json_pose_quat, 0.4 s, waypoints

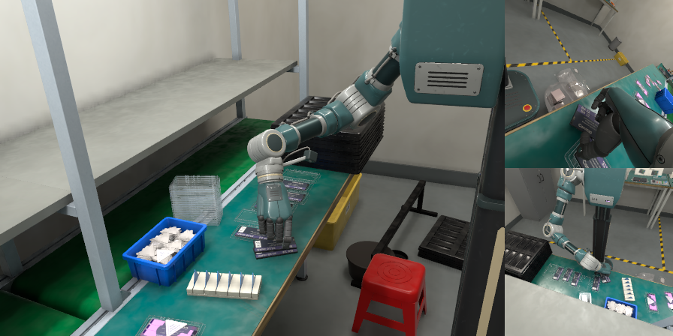R 336 118 17, 0 -1 -100, -52 86 -1, 30, tips 16 16 107, 16 78 107, 6 43 74, -10 41 66, -22 39 59. Base. Camera 9 900 598, 41 -81 -42, -90 -42 -6
{"arm": {"position": [0.336, 0.118, 0.017], "rotation": [0.000, -0.267, 0.964, -0.003], "gripper": 0.030, "thumb": [0.016, 0.016, 0.107], "index": [0.016, 0.078, 0.107], "middle": [0.006, 0.043, 0.074], "ring": [-0.010, 0.041, 0.066], "little": [-0.022, 0.039, 0.059]}, "base": [0.000, 0.000, 0.000]}

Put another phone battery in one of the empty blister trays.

{"arm": {"position": [0.338, 0.118, 0.006], "rotation": [0.003, -0.267, 0.964, -0.007], "gripper": 0.031, "thumb": [0.015, 0.016, 0.107], "little": [-0.021, 0.039, 0.059]}}
